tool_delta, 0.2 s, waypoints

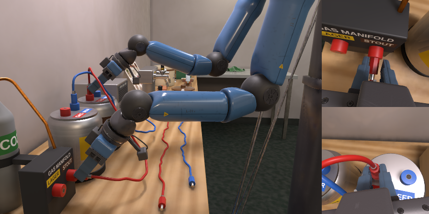R -243 173 956, -74 67 -12, -15 0 99, 17. L -193 325 619, -62 78 7, 12 0 99, 24. Base. Camera 410, 0 25 97, 100 0 0

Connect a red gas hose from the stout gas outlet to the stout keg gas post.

R500503503499500500483 L499501501500500500498 B500500500
